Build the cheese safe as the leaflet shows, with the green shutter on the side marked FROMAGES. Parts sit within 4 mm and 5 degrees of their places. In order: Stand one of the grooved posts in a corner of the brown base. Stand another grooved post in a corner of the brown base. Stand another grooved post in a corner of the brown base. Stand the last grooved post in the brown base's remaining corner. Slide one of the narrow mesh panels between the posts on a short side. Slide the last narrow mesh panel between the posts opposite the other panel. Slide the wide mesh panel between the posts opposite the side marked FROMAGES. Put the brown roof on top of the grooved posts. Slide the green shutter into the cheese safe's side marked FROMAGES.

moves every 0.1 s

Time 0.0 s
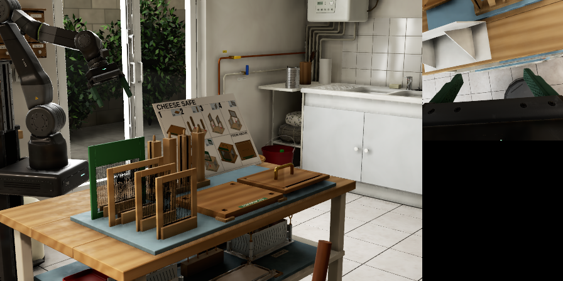C512 R418567744544587479427521435110e310487785

hold
B500502499
B501506497
B501511494
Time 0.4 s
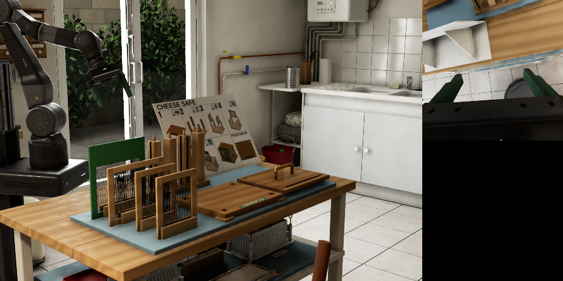C512 R418567745543587479427521435110e311487786

B502517491
B503523487
B504528484
B504533482
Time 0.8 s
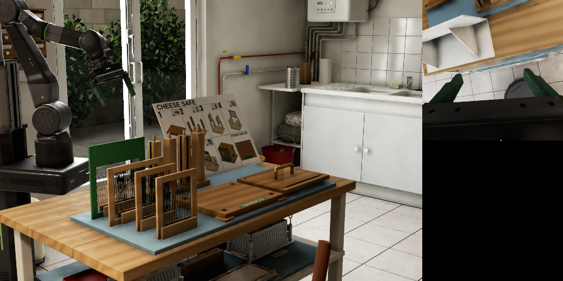C512 R420567751543587477424521438110e314487796

B505539479
B506544476
B506548474
B507552472
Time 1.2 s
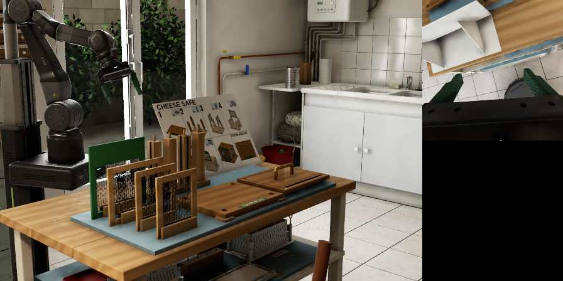C512 R425567763541587474420521444110e322487814

B508556469
B508559467
B508563465
B509566464
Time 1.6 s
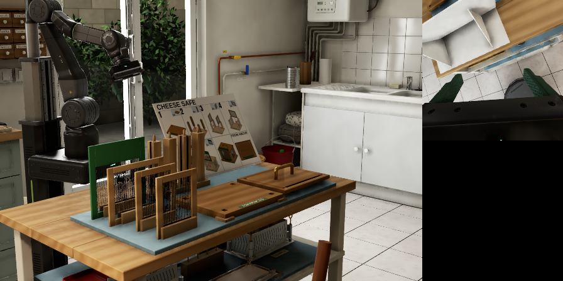C512 R432567778538587470414521453110e334487838

B510568462
B511570461
B511572460
B511573460
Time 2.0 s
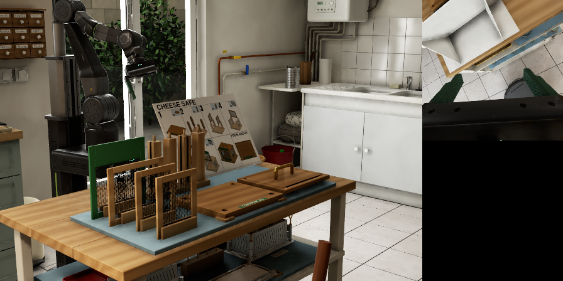C512 R443567794534587466409521463110e353487865

R501500500 B511574460
B511574459
B511574459
B510573459
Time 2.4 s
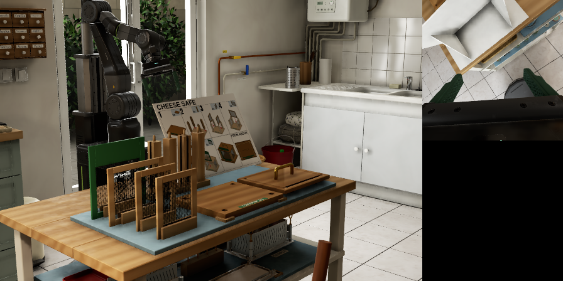C512 R457567810530587462406521474110e376487891

B510572460
B510571461
B510569462
B510567463
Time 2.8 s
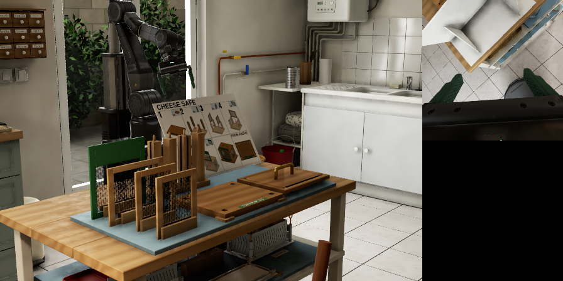C512 R471567823525587458403521485110e400487914

B509564465
B509561467
B508558468
B507554470
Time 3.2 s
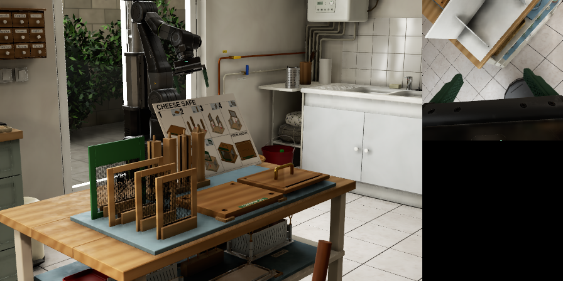C512 R485567833521587456402521495110e424487931

B506549473
B506545475
B506541478
B505536480
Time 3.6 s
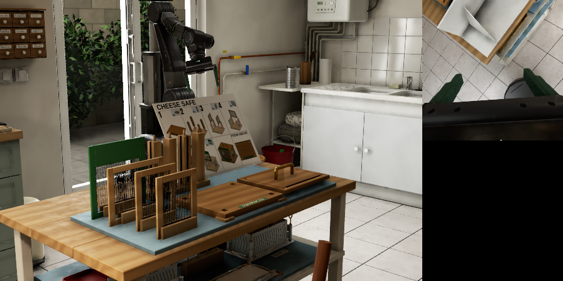C512 R494567839518587455402521502110e442487942

B504530483
B503525486
B502519490
B501514493
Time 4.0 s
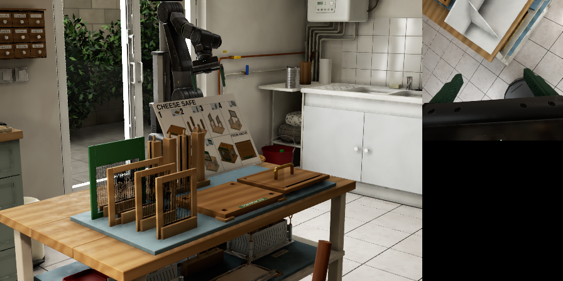C512 R501567842516587454402520506110e453487947

B501508495
hold
B501503498
B503507495
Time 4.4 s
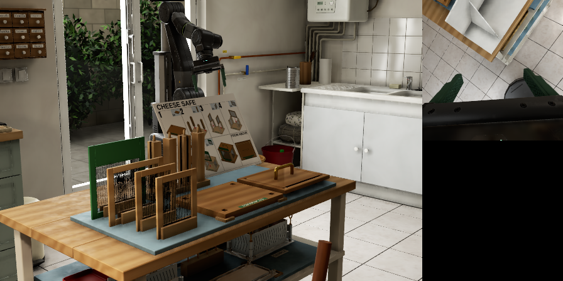C512 R501567843515587454402521507110e455487948

B506512491
B509516488
B511521484
B513525481
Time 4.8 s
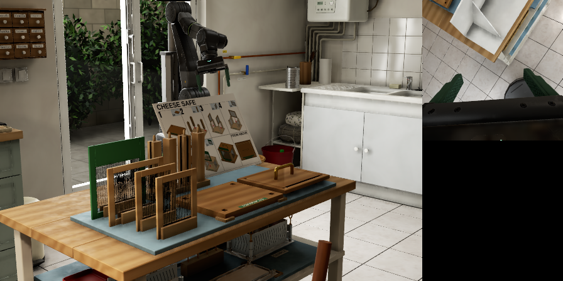C512 R506567842513587453403521511110e463487949

B515529478
B517533475
B519537471
B521540469
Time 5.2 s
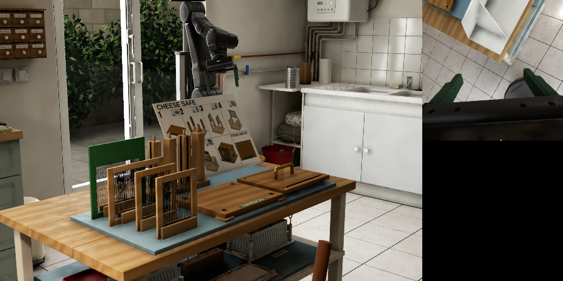C512 R514567840510587453404521517110e480487950

B523544466
B525547464
B526550461
B528553459
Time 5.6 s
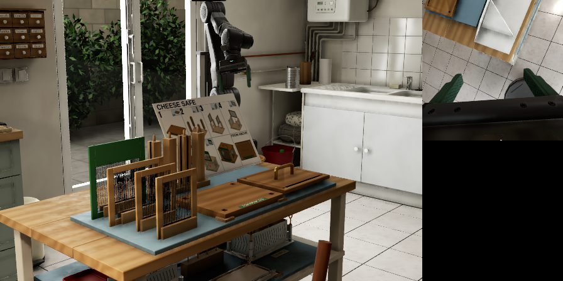C512 R528567836504587452407521529110e504487949

B530555457
B532557455
B533560453
B533562452
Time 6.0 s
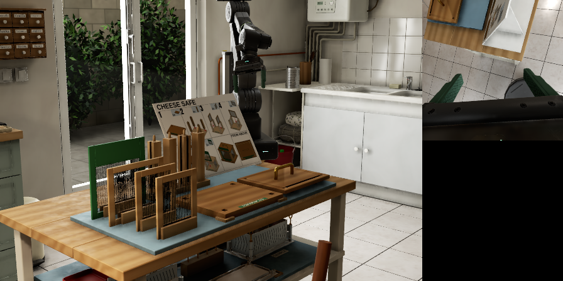C512 R541567830499587451411521540110e534487945

B534563451
B535564450
B536565449
B536566449
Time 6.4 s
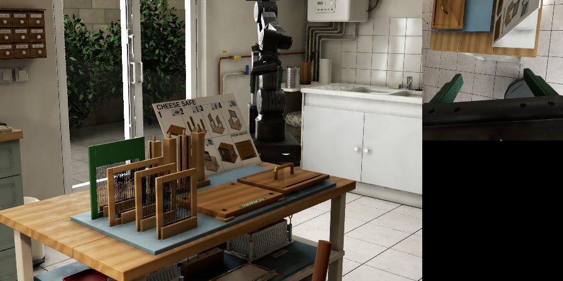C512 R556567820491587452418521553110e567487935

B536566448
B537566448
B537566448
B536566449
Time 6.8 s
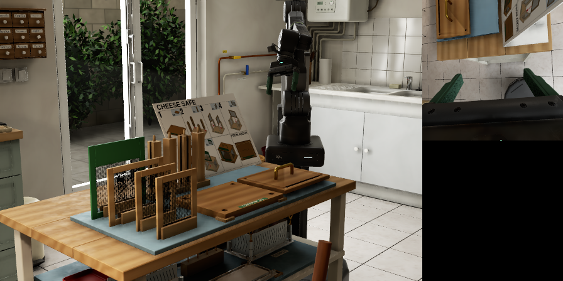C512 R572567806483587455428521566110e599487920

B535565449
B535564450
B534563451
B533561453
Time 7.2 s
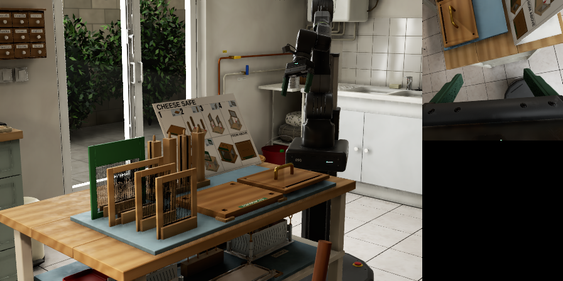C512 R584567792476587458439521576110e627487900

B532559454
B531557456
B529554458
B528551460
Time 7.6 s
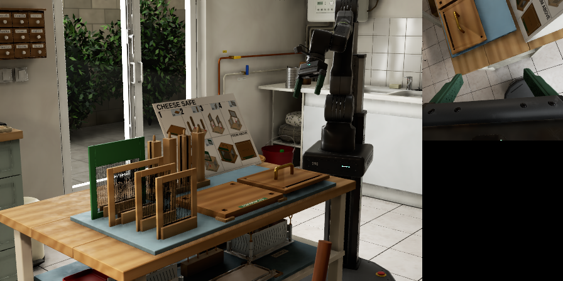C512 R592567779471587461449521584110e649487880

B526549462
B524546464
B522542467
B521539470
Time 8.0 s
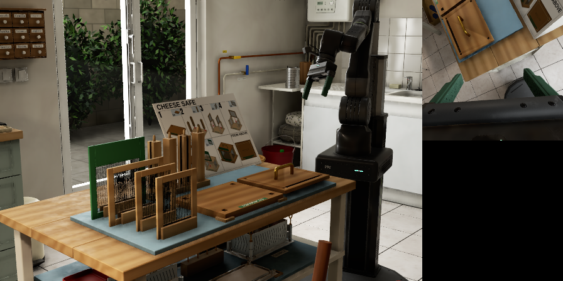C512 R597567767467587464458521589110e665487861

B519535473
B516531476
B513527479
B511523482
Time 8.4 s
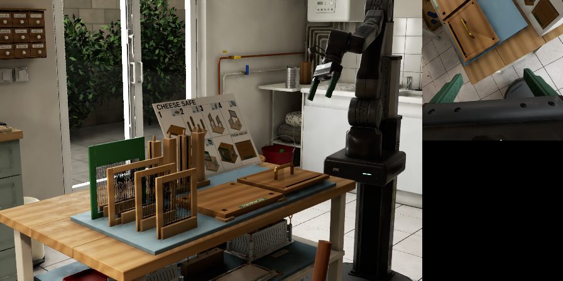C512 R599567760465587467465521591110e674487848

B510519486
B508515489
B505510492
B502506496
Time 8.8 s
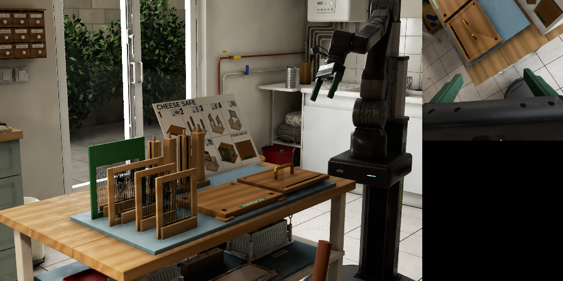C512 R600567756464587468468520592110e679487841

hold
hold
hold
hold
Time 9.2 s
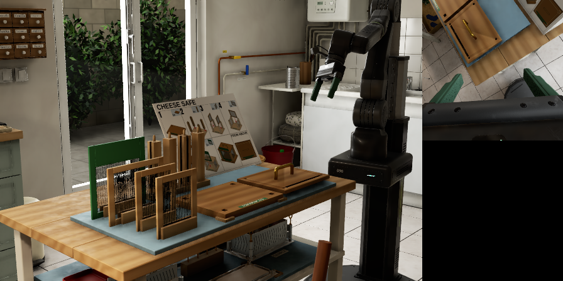C512 R600567756464587468467521592110e679487840

hold
B500501499
B500504496
B500508490
B501514484
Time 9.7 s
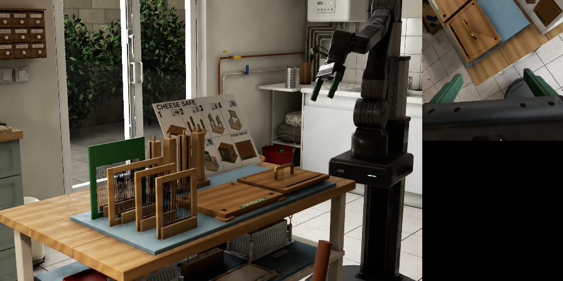C512 R601567756463587468469521593110e681487839

B501519478
B502523473
B502528468
B502532463
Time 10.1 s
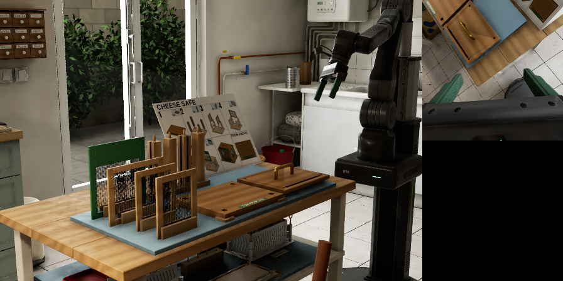C512 R603567755461587471476521595110e689487832

B502536458
B503540453
B504545448
B505549443
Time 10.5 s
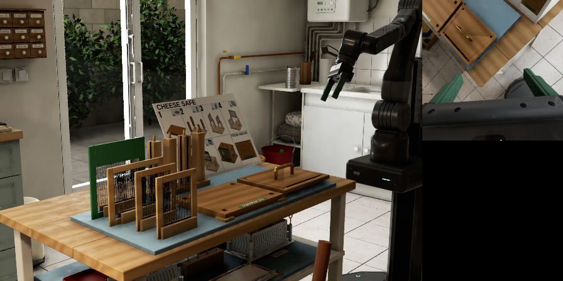C512 R607567754457587477489521597110e703487818

B505552439
B506555435
B506558432
B506561429
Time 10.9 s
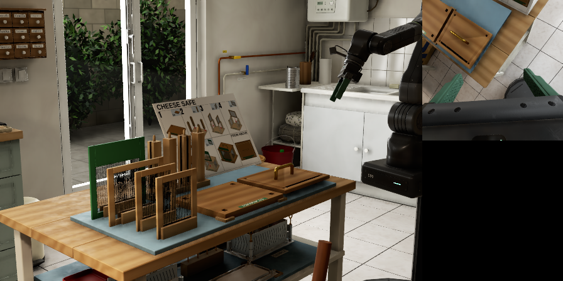C512 R612567751454587485508521597110e719487795

B507564425
B507567422
B508569420
B508570418
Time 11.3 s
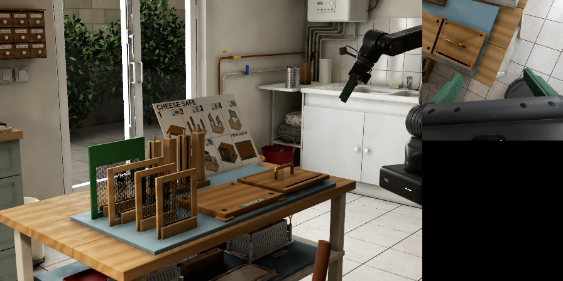C512 R618567746452587496530521593110e732487765

B508571416
B508572415
B509573414
B509574413
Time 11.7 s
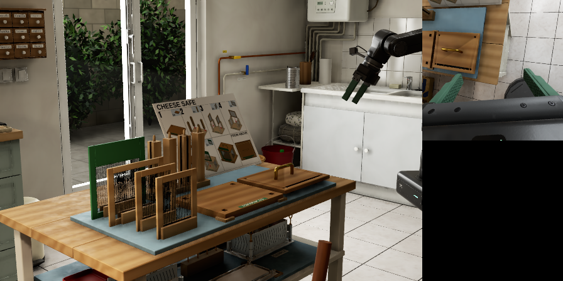C512 R622567740452587507550521584110e737487729

B509575413
B509574413
B509574414
B508573415
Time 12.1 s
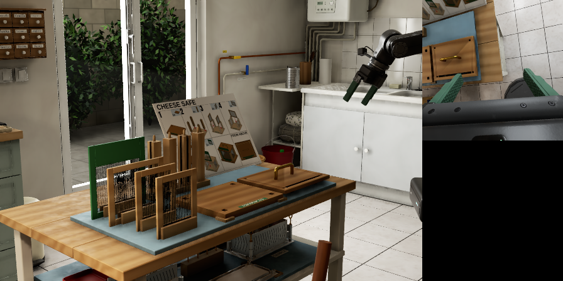C512 R625567731456587521572521566110e733487691

B508572416
B508570417
B508569419
B508567421
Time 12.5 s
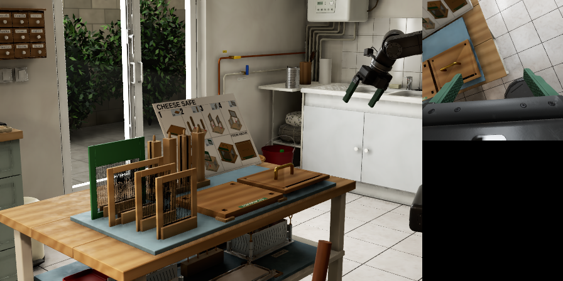C512 R625567723463587531586521546110e720487658

B507565424
B507562427
B506560430
B506557434
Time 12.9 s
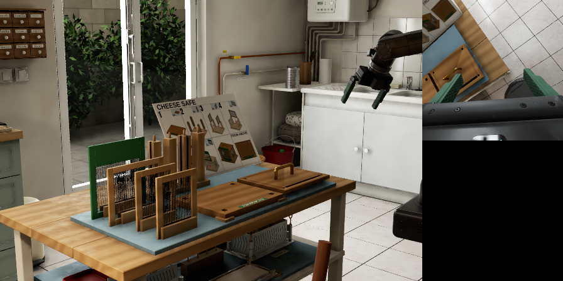C512 R624567717470587538594521526110e702487632

B505553438
B505549442
B504546446
B503542450
